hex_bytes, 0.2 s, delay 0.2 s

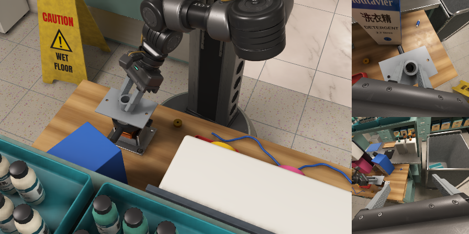R -452 544 982, -11 58 -81, -99 1 14, 110. L -134 820 687, -47 83 -31, -54 1 84, 33. Camera 972, -1 79 61, 100 1 0

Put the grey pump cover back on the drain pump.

8008008008008008000007DE802834800800800FFF
